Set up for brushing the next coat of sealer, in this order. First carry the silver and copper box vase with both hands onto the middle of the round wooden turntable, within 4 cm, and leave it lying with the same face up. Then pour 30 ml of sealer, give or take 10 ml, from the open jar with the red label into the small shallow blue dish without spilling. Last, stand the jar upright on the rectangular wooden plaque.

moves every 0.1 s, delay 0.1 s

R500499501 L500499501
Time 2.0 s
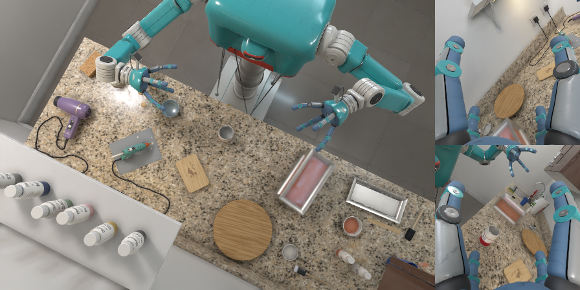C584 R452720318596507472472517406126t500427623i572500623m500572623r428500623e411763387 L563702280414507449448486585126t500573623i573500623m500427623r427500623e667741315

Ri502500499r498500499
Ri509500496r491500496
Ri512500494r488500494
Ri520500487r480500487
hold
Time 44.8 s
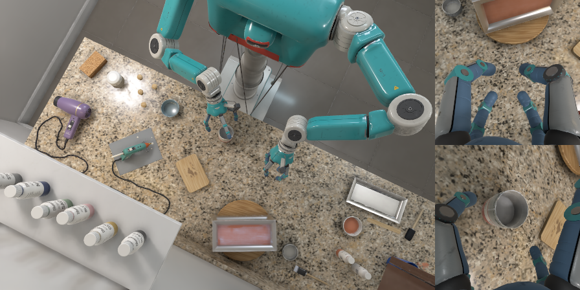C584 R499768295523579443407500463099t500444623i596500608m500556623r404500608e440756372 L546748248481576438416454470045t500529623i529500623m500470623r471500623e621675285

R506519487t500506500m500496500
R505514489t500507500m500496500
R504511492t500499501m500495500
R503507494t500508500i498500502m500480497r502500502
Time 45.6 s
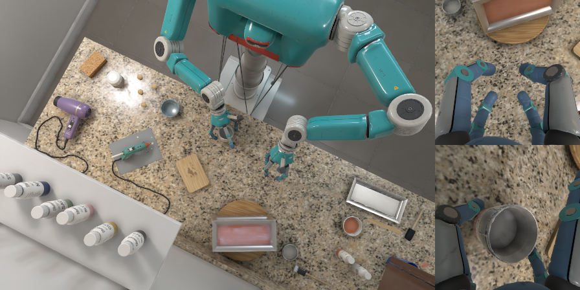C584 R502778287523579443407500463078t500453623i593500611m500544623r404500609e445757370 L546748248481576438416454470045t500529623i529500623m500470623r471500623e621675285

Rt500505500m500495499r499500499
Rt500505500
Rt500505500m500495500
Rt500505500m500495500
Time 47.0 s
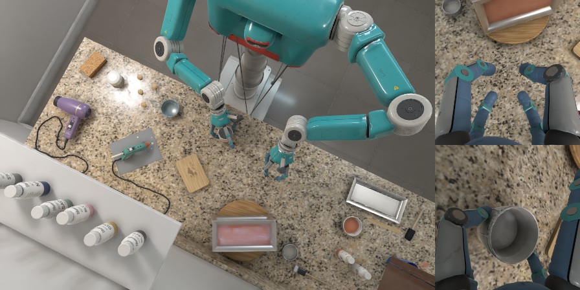C584 R502778287523579443407500463053t500466623i593500612m500532622r408500613e445757370 L546748247481576438416454470045t500529623i529500623m500470623r471500623e621675285

Ri494500504r505500503
hold
hold
Ri496500502r505500503
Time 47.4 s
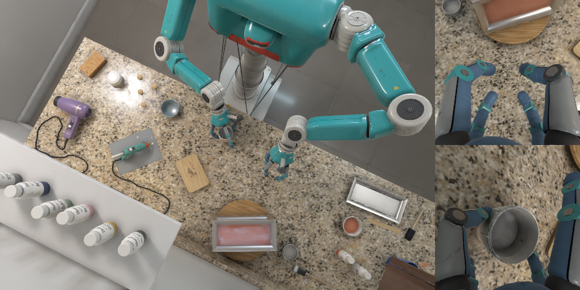C584 R502778287523579443407500463052t500467622i584500618m500532622r415500617e445757371 L546748248481576438416454470045t500529623i529500623m500470623r471500623e621675285

Ri496500502r506500503
Ri495500502
hold
Ri496500502r504500502
hold
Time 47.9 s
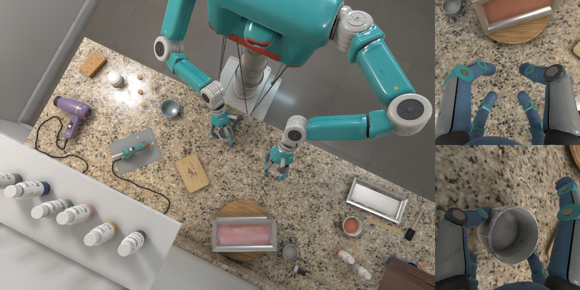C584 R502778287523579443407500463052t500467622i577500621m500532622r422500621e445757371 L546748248481576438416454470045t500529623i529500623m500470623r471500623e621675285

hold
R501492501
R500486502
R500479502
R498474502
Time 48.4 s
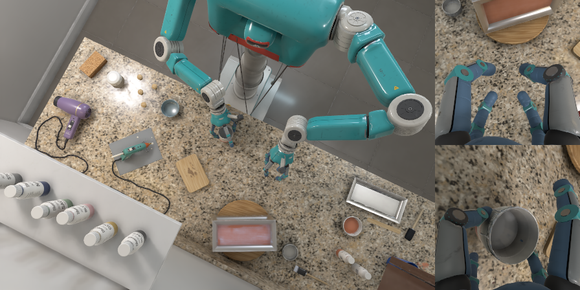C584 R502776288523579443407500463052t500467622i576500622m500532622r424500622e445756370 L546748248481576438416454470045t500529623i529500623m500470623r471500623e621675285

R493471505500502500500
R485472511500504500500
R473479517500506500500e480496510
R464489522500507500500e475500520
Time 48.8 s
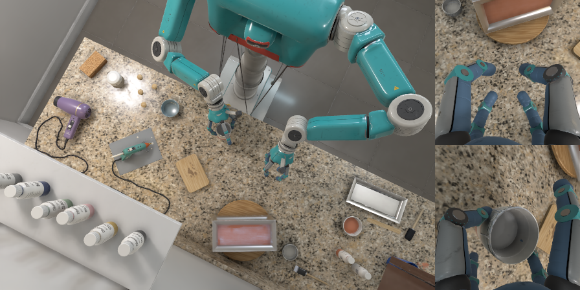C584 R500766289522579442407500464052t500467622i576500622m500532622r425500622e442753368 L546748247480576438416454470045t500529623i529500623m500470623r471500623e621675285

R461496525500508500500e475504526
R461498526500508500500
R460499526500508500500
R459498526500508500500
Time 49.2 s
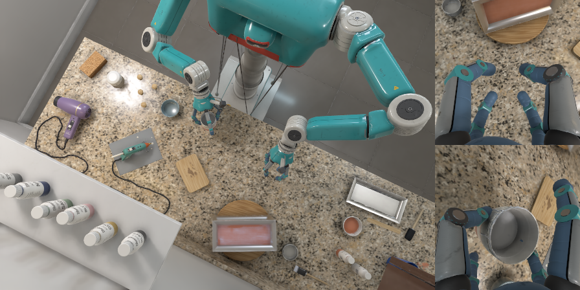C584 R484762298516579440403500475052t500467622i576500622m500532622r425500622e432754378 L546748248481576438416454470045t500529623i529500623m500470623r471500623e621675285

R460498526501508501500
R461497525502509502500
R461498525504508504500e480492525
R462499524507507507500e480488520
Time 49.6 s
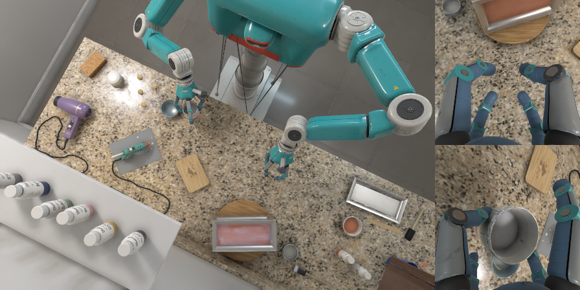C584 R464762310506579440401499488052t500467622i576500622m500532622r425500622e423755392 L546748248480576438416454470045t500529623i529500623m500470623r471500623e621675285

R465500521509507510500e484486510
R470501519511506512500e487485502
R475501516512504512500e489485498
R478501514511504511500e487481497
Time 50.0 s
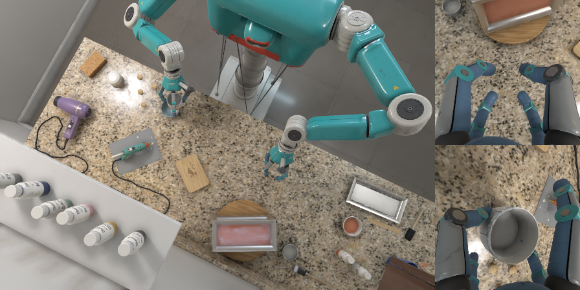C584 R449762320490586450401487497052t500467622i576500622m500532622r425500622e416750398 L546748248481576438416454470045t500529623i529500623m500470623r471500623e621675285

R480502513510504510500e485477498
R482501511509503509500e486476498
R485500509508502507500e487477499
R488501509506502506500e489479499
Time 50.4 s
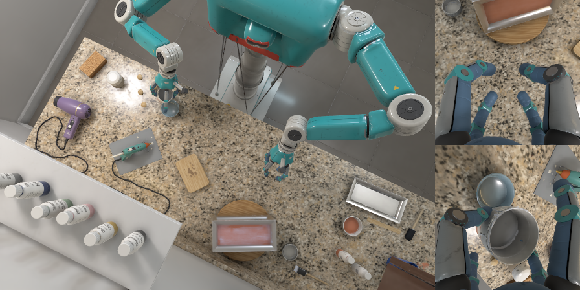C584 R440764325476590463404474499052t500467622i576500622m500532622r425500622e410740397 L546748248481576438416454470045t500529623i529500623m500470623r471500623e621675285

R490502507505502505500e492483499
R493502506504501504500e495488499
R496500503502501502500e498494499
R499499502
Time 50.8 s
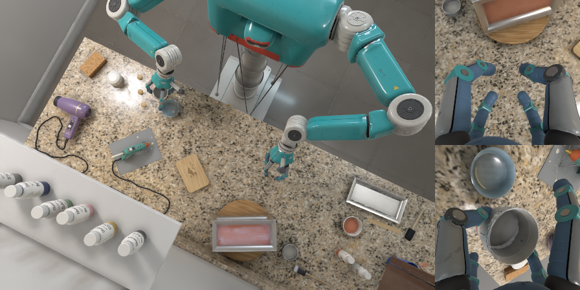C584 R434765328467590472406465499052t500467622i576500622m500532622r425500622e406733396 L546748248480576438416454470045t500529623i529500623m500470623r471500623e621675285

hold
hold
hold
hold
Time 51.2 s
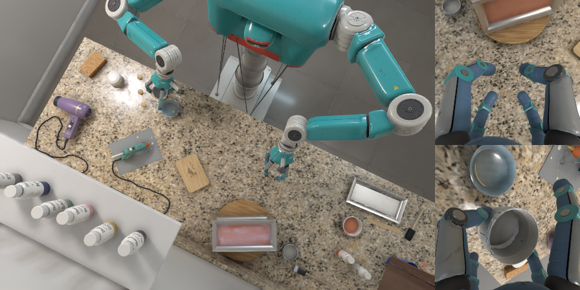C584 R434765329466590473406465499052t500467622i576500622m500532622r425500622e406733396 L546748248481576438416454470045t500529623i529500623m500470623r471500623e621675285

hold
R502504497505500505500e502494486
R503509493511500509500e505489472
R503510491513500511500e508487466
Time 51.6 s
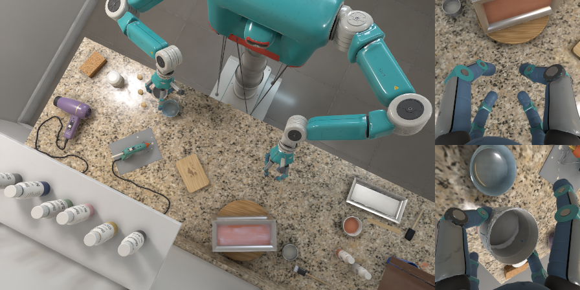C584 R434766328464590475407462498052t500467622i576500622m500532622r425500622e406732394 L546748248481576438416454470045t500529623i529500623m500470623r471500623e621675285

R504508491512500511500e510487467
R505505492512500510500e512486467
R505503494512500510500e514486468
R505503496513500511500e514483469
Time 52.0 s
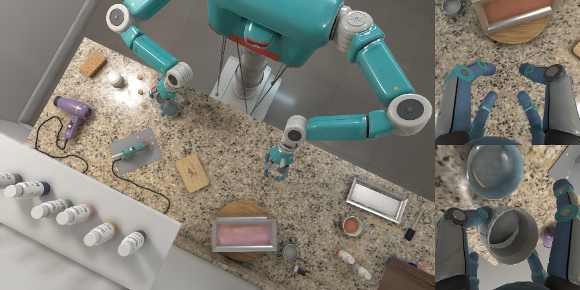C584 R435770324450586492414449490052t500467622i576500622m500532622r425500622e411726380 L546748248481576438416454470045t500529623i529500623m500470623r471500623e621675285

R504503497513500511500e514478470
R502503498512500510500e515477472
R502503499512500510500e517479474
R503503499511500510500e520484475
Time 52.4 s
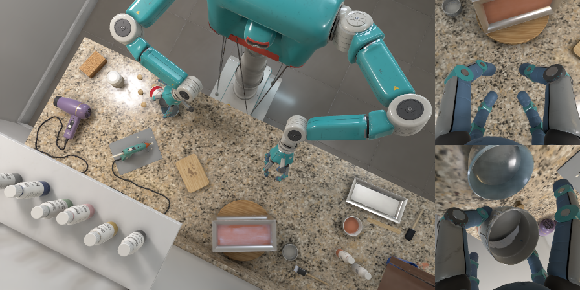C584 R436772323437577507424439480052t500467622i576500622m500532622r425500622e417718367 L546748247481576438416454470045t500529623i529500623m500470623r471500623e621676285

R503501499510500509500e520485477
R502500499509500508500e518488481
R502498500508500507500e516491485
R502497500506500505500
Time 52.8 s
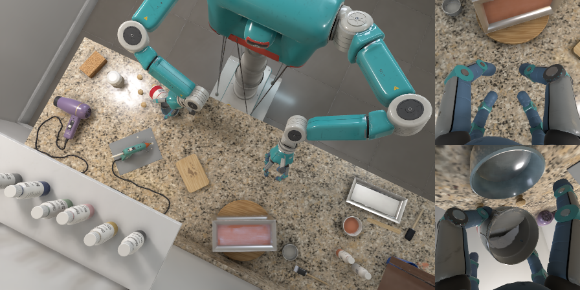C584 R437773322427566518432433470052t500467622i576500622m500532622r425500622e425711357 L546748247481576438416454470045t500529623i529500623m500470623r471500623e621676285

R501498500504500503500e508495493
hold
hold
hold
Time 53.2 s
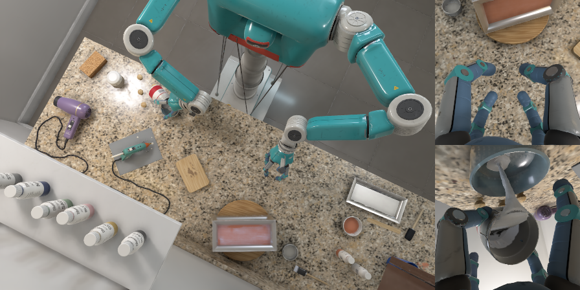C584 R437773322423560522436431465052t500467622i576500622m500532622r425500622e429709354 L546748247481576438416454470045t500529623i529500623m500470623r471500623e621676285

R501498501
hold
hold
hold
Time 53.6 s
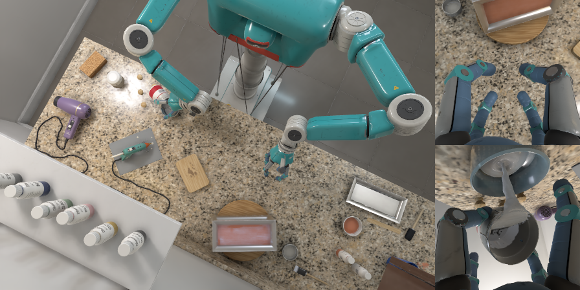C584 R437773322423560522436431466052t500467622i576500622m500532622r425500622e429709354 L546748248480576438416454470045t500529623i529500623m500470623r471500623e621676285

hold
hold
hold
hold
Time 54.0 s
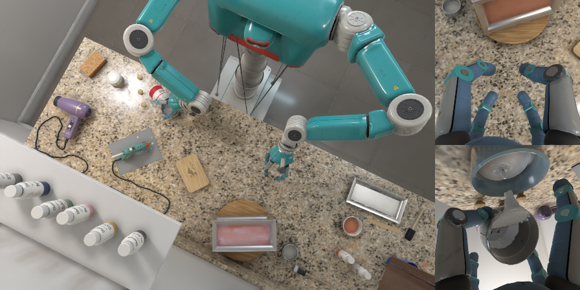C584 R437773322423560522436431466052t500467622i576500622m500532622r425500622e429709354 L546748247481576438416454470045t500529623i529500623m500470623r471500623e621676285

hold
hold
hold
hold
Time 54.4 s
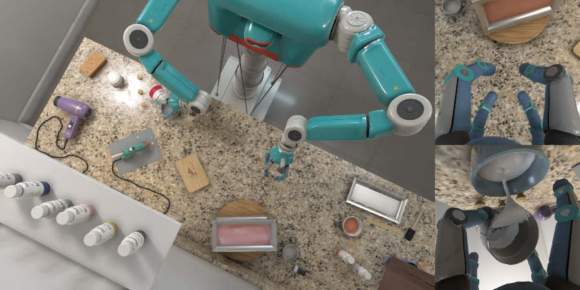C584 R437773322423560522436431465052t500467622i576500622m500532622r425500622e429709354 L546748247481576438416454470045t500529623i529500623m500470623r471500623e621676285

hold
hold
hold
hold
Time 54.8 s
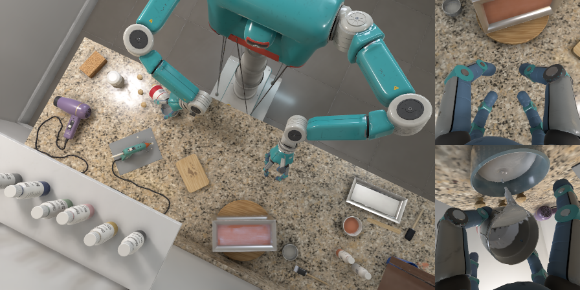C584 R437773322423560522436431466052t500467622i576500622m500532622r425500622e429709354 L546748247481576438416454470045t500529623i529500623m500470623r471500623e621676285

hold
R500499501496500497500e495493503
R500498502492500494500
R499496503489500491500e480495516
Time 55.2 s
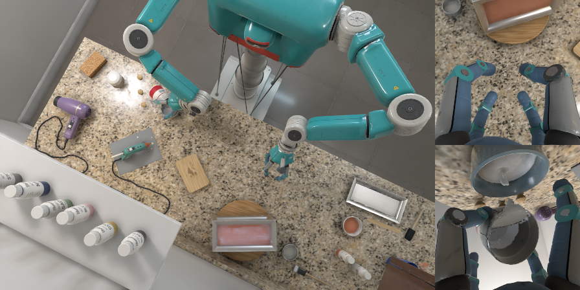C584 R437773322425562521435432467052t500467622i576500622m500532622r425500622e429708354 L546748247481576438416454470045t500529623i529500623m500470623r471500623e621676285

R498495504487500489500
R497494504486500488500
R498493503486500488500
R499490503486500488500
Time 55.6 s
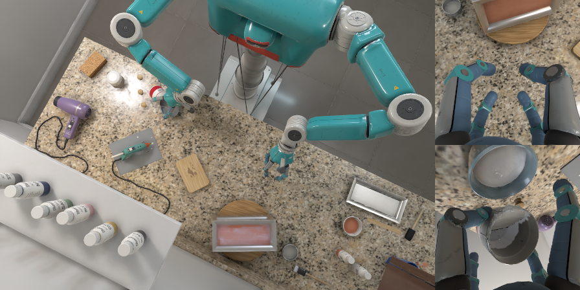C584 R436772323435576508425438479052t500467622i576500622m500532622r425500622e419706362 L546748248481576438416454470045t500529623i529500623m500470623r471500623e621675285

R499488502486500488500
R500487502487500488500
R500485502486500488500
R500487501486500488500
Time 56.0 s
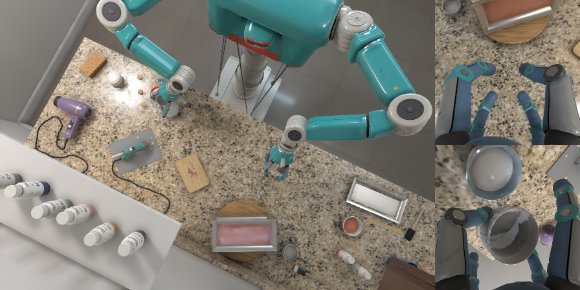C584 R436768323450586491414449490052t500467622i576500622m500532622r425500622e410703373 L546748248481576438416454470045t500529623i529500623m500470623r471500623e621675285

R500491501486500488500
R501494501486500488500
R501497501486500487500e487499531
R501499500486500488500
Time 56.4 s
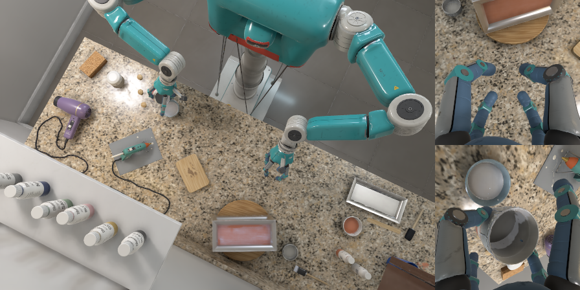C584 R436765323466590472406465500052t500467622i576500622m500532622r425500622e403702386 L546748248480576438416454470045t500529623i529500623m500470623r471500623e621675285

R502499499486500488500
R502500499486500488500
R502501499486500488500
R502502499486500488500
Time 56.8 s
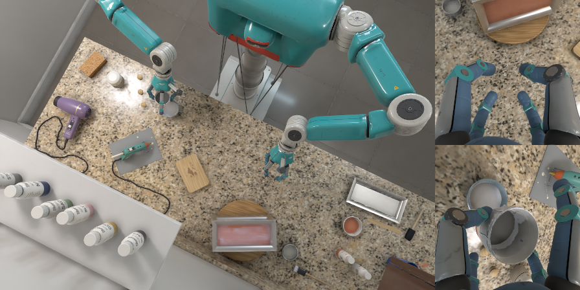C584 R437765322483587454402483505052t500467622i576500622m500532622r425500622e399703399 L546748248480576438416454470045t500529623i529500623m500470623r471500623e621675285

R502502499487500488500
R502501500492500493500
hold
R501499500499500500500
